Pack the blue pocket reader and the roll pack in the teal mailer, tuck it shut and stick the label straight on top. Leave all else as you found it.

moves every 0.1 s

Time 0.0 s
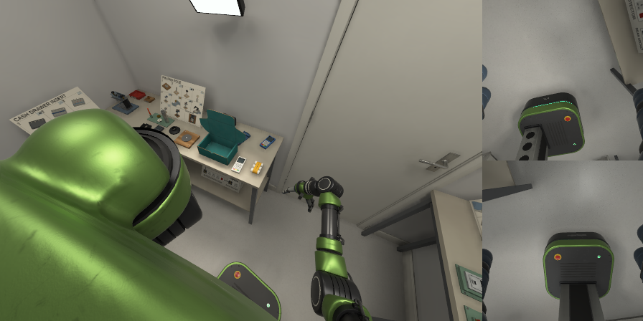C553 R571707341499600504581503441126t500425646i512574647m488574647e562651245 L393700388498600503585500553126t500575645i512426647m488426647e434648311

R500499499 L500499499
B501503499
B505509498
L500499499 B511519496
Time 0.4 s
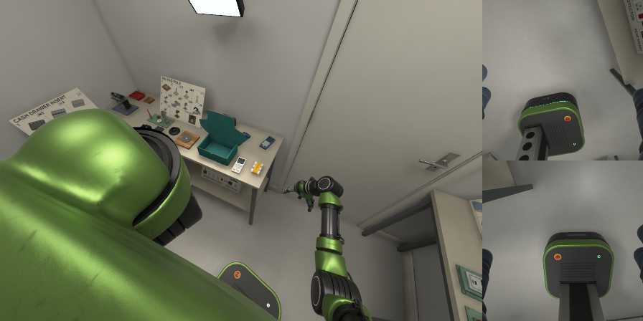C552 R571707342499600505581503441126t500425646i512574647m488574647e562651246 L392700389498600503585500553126t500575645i512426647m488426647e433647311

B517529494
B522538492
B526545490
B530551489
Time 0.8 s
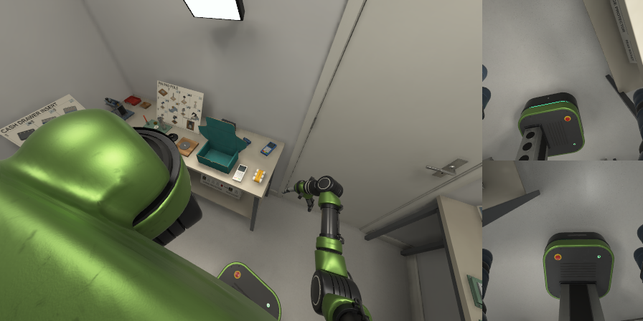C553 R571707342499600504581503441126t500425646i512574647m488574647e563650243 L393700389498600503585500553126t500575645i512426647m488426647e434647308

B533555487
B534558487
B535559486
B534559487
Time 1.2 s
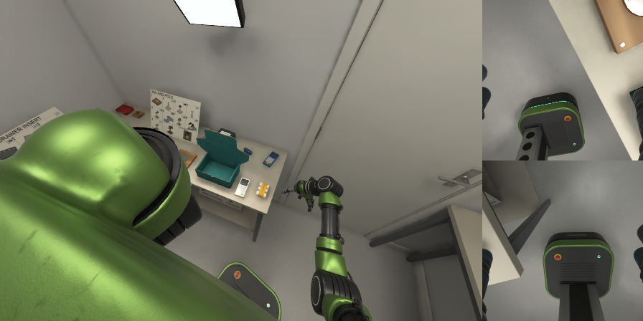C553 R571707341499600504581503441126t500425646i512574647m488574647e563650242 L393700389498600503585500553126t500575645i512426647m488426647e434647307

B533557487
B531553488
B529548489
B524541491
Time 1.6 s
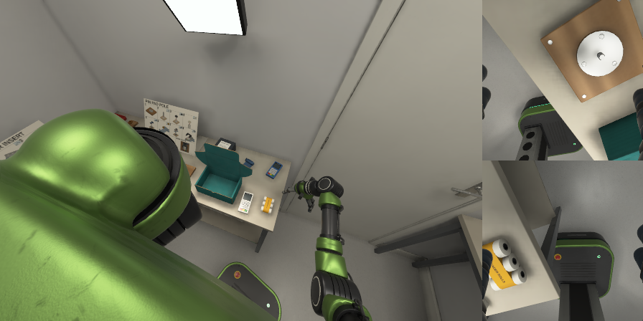C553 R572707340500600504581503441126t500425646i512574647m488574647e564650241 L393700388498600502585500553126t500575645i512426647m488426647e435648307

B519534493
B514525495
B509515497
hold
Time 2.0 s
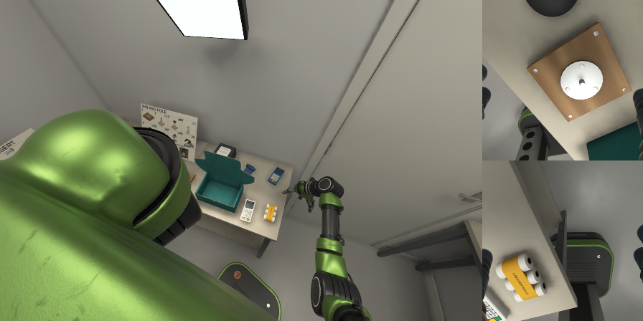C553 R572707340500600504581503441126t500425646i512574647m488574647e563651242 L393700387498600502585500553126t500575645i512426647m488426647e435648308

hold
hold
hold
hold
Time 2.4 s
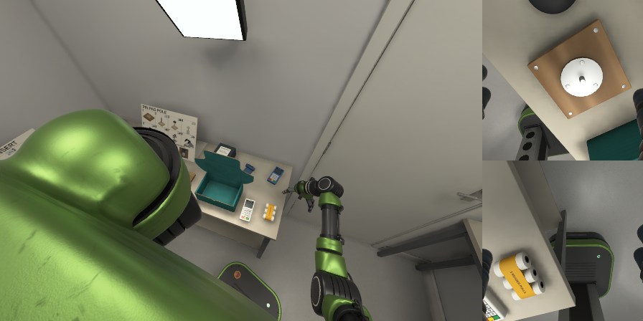C553 R571707341499600504581503441126t500425646i512574647m488574647e562651246 L392700389498600503585500553126t500575645i512426647m488426647e433648311

hold
hold
hold
hold
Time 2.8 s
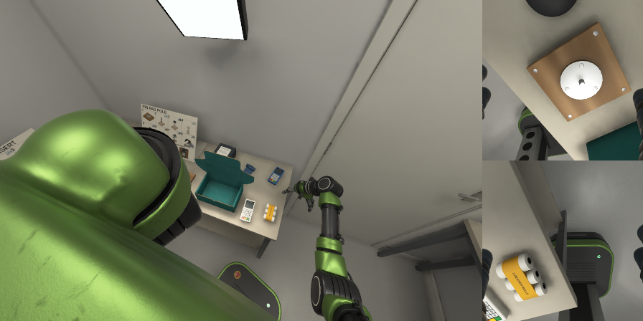C553 R571707341499600504581503441126t500425646i512574647m488574647e562650244 L393700388498600502585500553126t500575645i512426647m488426647e434647310

R501499497
hold
hold
hold
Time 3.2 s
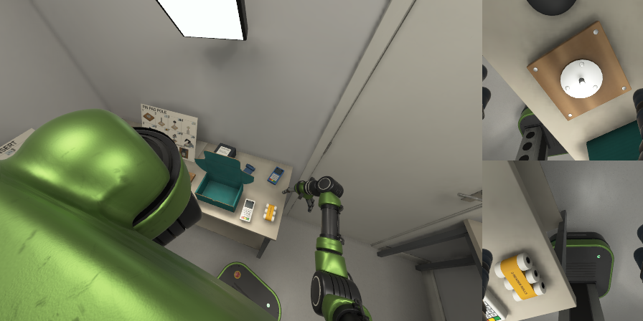C553 R571707341499600504581503441126t500425646i512574647m488574647e562650245 L393700388498600502585500553126t500575645i512426647m488426647e434647311

R483500490506496496500t500506500i500494500m500494500 L519497510500507501500t500494500i500506500m500506500
R466501481512491491500t500512500i500488500m500488500 L538494521500513502500t500488500i500512500m500512500
R451503472517488488500t500511500i500489500m500489500 L555492529500518503500t500488500i500512500m500512500
R446503469519487488500t500511499i500490499m500490499 L561492530499519503500t500489500i500511500m500511500
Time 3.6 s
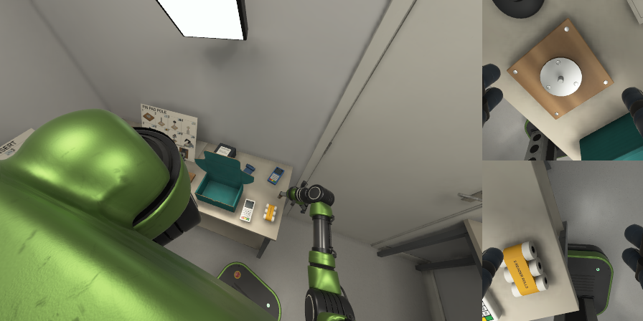C553 R561708336508598517586502449108t500437646i512562647m488562647e557655235 L404699395496600503591502541107t500563646i512438647m488438647e437647313

R445506469519488489500t500510500i500490500m500490500 L564492528499519504500t500489500i500511500m500511500
R446511470518488491500t500508501i500494501m500494501 L566492526499519504500t500498500i500502500m500502500
R450520475518488491500t500502500i500498500m500498500 L567493522500518505500t500487501i500510501m500510501
R456527480518489491500t500506500i500495500m500495500 L568493519500517505500t500496500i500504500m500504500
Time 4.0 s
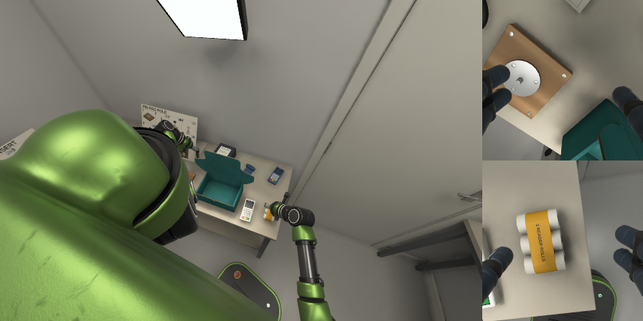C553 R544712328515591538592501461093t500445646i512555647m488555647e551660215 L425697404492600503597508521088t500552647i512448647m488448647e445647319

R470523487513492493500t500519499i500485500m500485500 L569494514500516506500
Rt500503500i500498500m500498500 L570493511501515506500t500494500i500505500m500505500
R495504496503498499500t500495499i500503499m500503499 L571493507501514506500t500482499i500513500m500513500
Ri500507499m500507499 L571494503502514506500t500496500i500503500m500503500
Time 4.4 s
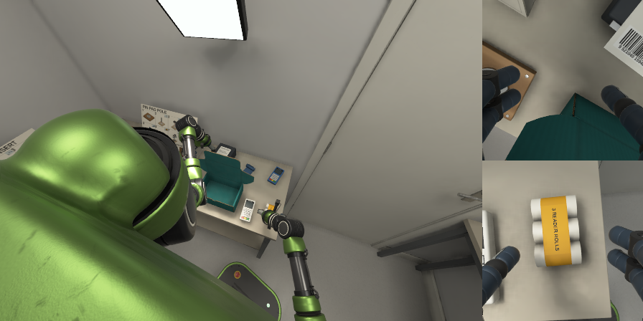C553 R538716326517587547594499467084t500450646i512550647m488550647e550661208 L448695408485599505599515505067t500541646i512456647m488456647e454648320

L571495500502513506500t500508499i500495499m500495499
R500499499t500498500 L571495496503512506500
L570495493504511505500
L570496490504511505500
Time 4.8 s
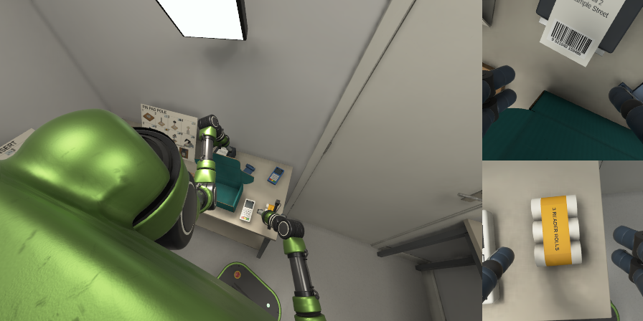C553 R538716326517587547594500467089t500446645i512553646m488553646e550661208 L470694407479597511597522492085t500552645i512450646m488450646e464650318

L570497487505511504500i500499500m500499500
L570498485505511503500
L569500483506511502500
L568502482506511501500
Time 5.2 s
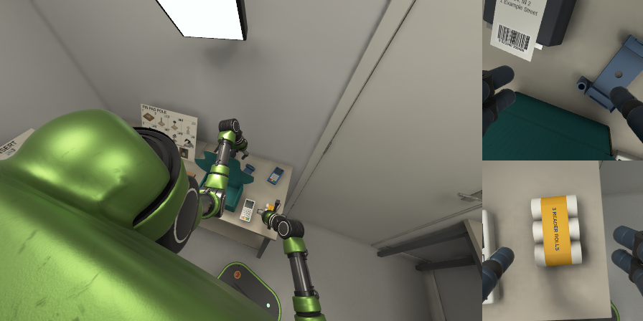C553 R538716326517587547594500467089t500446645i512553646m488553646e550661208 L493693403477595519595526481086t500552645i512449646m488449646e471652313

L567505480505512499500
L567507480505512498500
L566511480504513496500
L565515480504514494500
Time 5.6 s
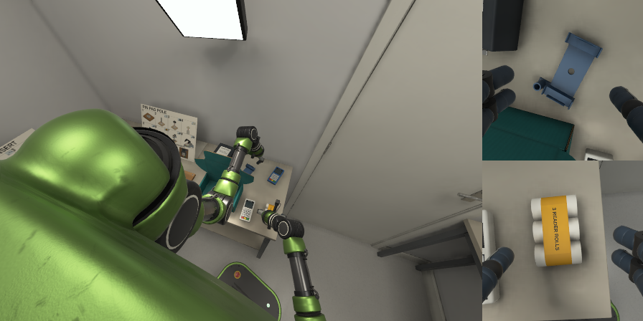C553 R538716326517587547594500467089t500446645i512553646m488553646e550661208 L514696398482595527592526470086t500552645i512449646m488449646e477653309

L563520481502515492500
L562523483501515490500
L560528485500515488500
L559531487499515486500
